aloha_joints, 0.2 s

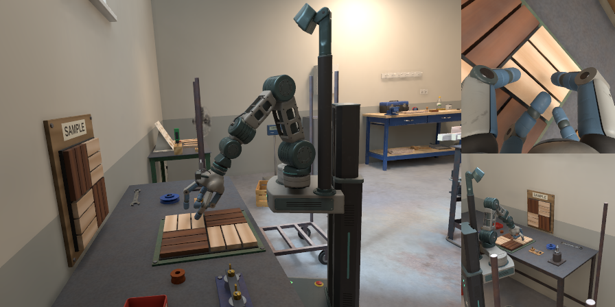R joints -94 61 8 133 8 8 101, 417 350 64, 49 16 -86, 32 -95 1, 81, tips 0 -51 158, 41 0 158, 0 49 157, 13 0 136. Torso joints 543. Base. Camera 98 1352 467, 18 -97 -19, -98 -17 -6
[-1.634, 1.063, 0.143, 2.327, 0.132, 0.143, 1.762, 0.51, 0.000, -0.051, 0.158, 0.041, 0.000, 0.158, 0.000, 0.049, 0.157, 0.013, 0.000, 0.136, 0.543, 0.000, 0.000, 0.000]

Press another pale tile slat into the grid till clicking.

[-1.634, 1.062, 0.143, 2.327, 0.134, 0.143, 1.762, 0.50, 0.000, -0.050, 0.157, 0.041, 0.000, 0.158, 0.000, 0.049, 0.158, 0.013, 0.000, 0.136, 0.543, 0.000, 0.000, 0.000]
